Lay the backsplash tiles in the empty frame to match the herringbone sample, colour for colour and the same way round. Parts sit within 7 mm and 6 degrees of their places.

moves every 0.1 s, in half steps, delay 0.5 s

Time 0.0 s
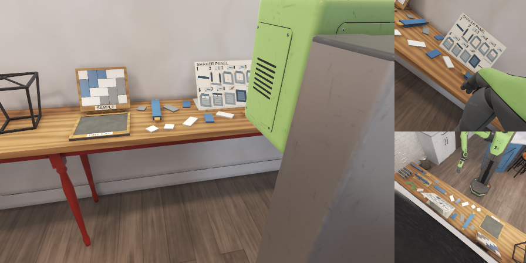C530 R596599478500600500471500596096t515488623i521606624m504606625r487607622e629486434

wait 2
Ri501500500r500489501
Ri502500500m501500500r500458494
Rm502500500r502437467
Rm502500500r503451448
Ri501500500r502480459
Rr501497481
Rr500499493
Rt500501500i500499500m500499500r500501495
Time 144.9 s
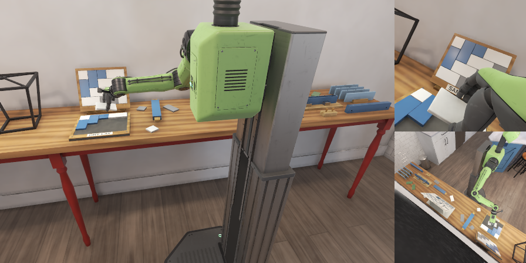C530 R385629528466593514465474590045t514517624i523577625m506577625r490543556e484588512

R491540505488508473500
R493536504486506475500
R497522503491504484500
hold
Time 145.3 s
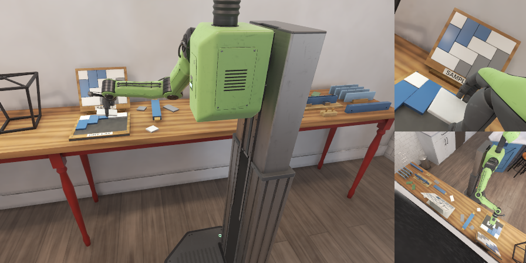C530 R384638528484598509474487596045t514517624i523577625m506577625r490543556e473593501

R503498500
hold
hold
Rt502515497
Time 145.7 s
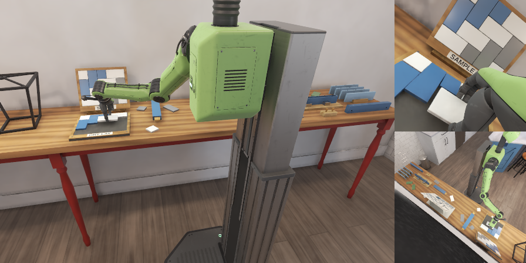C530 R383646529502600501478500597045t514517624i523577625m506577625r490543556e462592494

R500504500
R500514500498500501500
R499520498
R496516498498500501500
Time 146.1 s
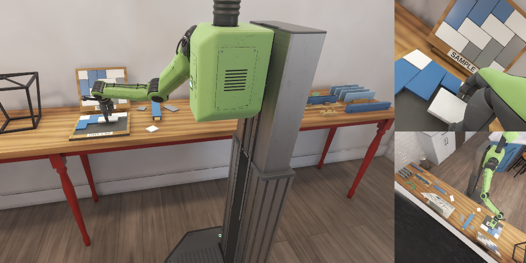C530 R383646529502600501478500597045t514517624i523577625m506577625r490543556e462592494

R496510498498498501500
R496506498
R496502498498500501500
hold
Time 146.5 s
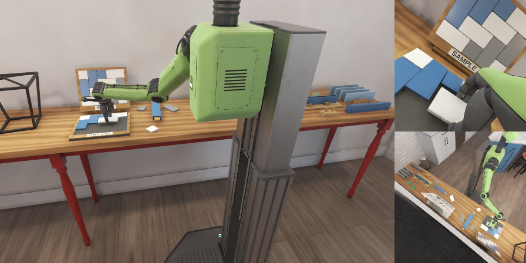C530 R383648529502600500478500597045t515517624i523577625m506577625r490543556e462592493

hold
hold
hold
Rt500515498
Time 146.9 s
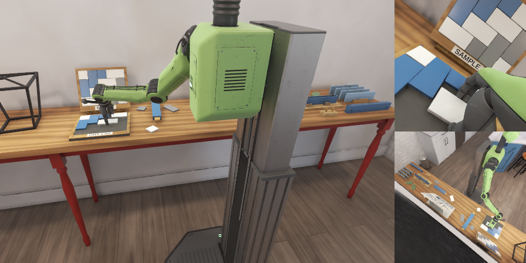C530 R382650529501600499477501597045t515517624i523577625m506577625r490543556e461592492

R501500502
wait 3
Rt500508499i500496500m500497500
R500502500t501500500i500500501m500499500
R500500500503498503500t500499500i500502500m500501500
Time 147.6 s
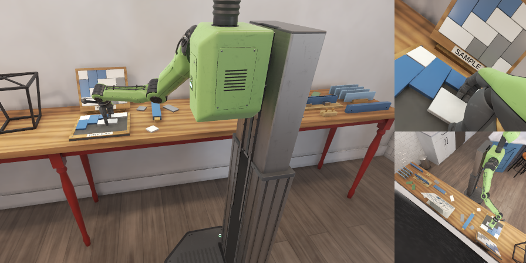C530 R382650529501600499477501597045t514517624i523577625m506577625r490543556e461592492

R502500499505494509500t500498500i500503500m500503500
R500498497507488515500t500497500i500504500m500504500
R500494497508486519500t500497500i500503500m500504500
R499494496508484519500t500497500m500502500r500500501
R499496496508482519500r500498505
R499498496506482519500r500497506
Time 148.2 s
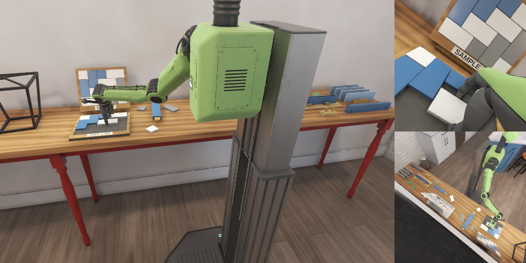C530 R382650529499600500476500597049t515515624i523578626m506579625r490543556e463593493

R499498498504484517500r500498506
R498498510503492510500r500500505
R496498520501500504500r500500504
R494500524500504500500
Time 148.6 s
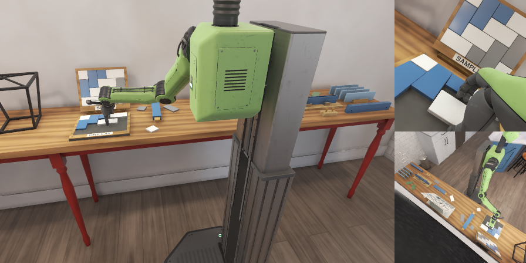C530 R382649528485599505466490594056t514512624i523582626m506582625r490543556e473596498

R494500524502506499500t501501500
hold
R500498506500502497500
R501490502499508493500
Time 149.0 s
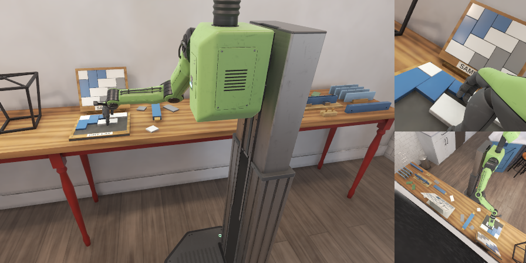C530 R381648530475597506459484590057t514511624i523582626m506582625r490540564e477595501

R503482500498516488500t500501500
R503478497496518485500
R503480495496516485500
R502486496497510490500
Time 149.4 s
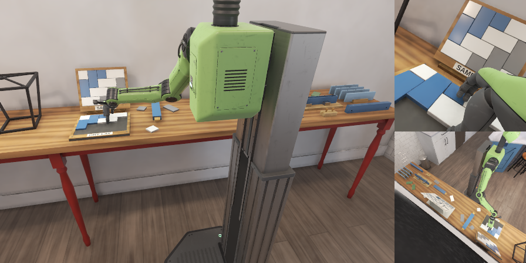C530 R380648533476597507462484591057t515511624i523582626m506582625r490540566e475594501

hold
hold
hold
R508478491506496510500t500496500i500504500m500504500
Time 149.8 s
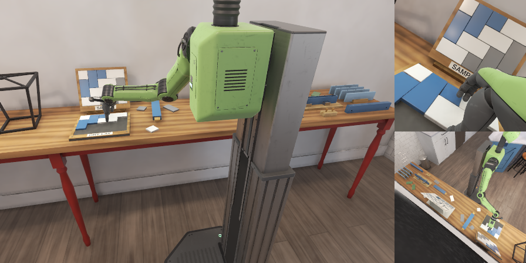C530 R381645533485599507471489595056t515511624i523582626m506582625r490540566e469593499

R513456481511492519500
R518446474512486524500
R518444474511484522500
R515446474510480521500
